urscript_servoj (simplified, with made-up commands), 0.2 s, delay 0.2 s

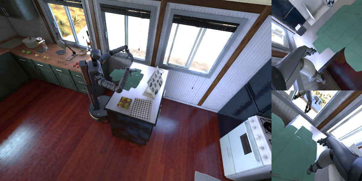R joints 91 49 -72 108 80 -60 14, 566 -111 147, 22 10 -97, 66 71 22, 96, tips 15 -12 123, 21 106 124, 4 106 125, -13 107 122, -28 104 102. L joints 86 46 -57 81 89 -91 -13, 596 262 148, -9 9 -99, -69 71 12, 96, tips 15 12 123, 21 -106 124, 4 -106 125, -13 -107 122, -28 -104 102. Torso joints 613. Base. Camera 194 -1512 1327, 20 65 -73, 97 -25 4
right: servoj([1.5809, 0.8527, -1.2498, 1.8815, 1.4028, -1.0479, 0.2373])
right: rq_move(0)
right: set_thumb([0.015, -0.012, 0.123])
right: set_index([0.021, 0.106, 0.124])
right: set_middle([0.004, 0.106, 0.125])
right: set_ring([-0.013, 0.107, 0.122])
right: set_little([-0.028, 0.104, 0.102])
left: servoj([1.5064, 0.8113, -0.9893, 1.4050, 1.5523, -1.5814, -0.2229])
left: rq_move(0)
left: set_thumb([0.015, 0.012, 0.123])
left: set_index([0.021, -0.106, 0.124])
left: set_middle([0.004, -0.106, 0.125])
left: set_ring([-0.013, -0.107, 0.122])
left: set_little([-0.028, -0.104, 0.102])
set_torso([0.613])
set_base([0.000, 0.000, 0.0000])

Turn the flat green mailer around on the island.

right: servoj([1.5978, 0.8754, -1.1984, 1.8710, 1.6082, -1.3091, 0.0883])
left: servoj([1.5056, 0.8116, -0.9888, 1.4057, 1.5521, -1.5808, -0.2228])
set_base([0.000, 0.000, 0.0001])
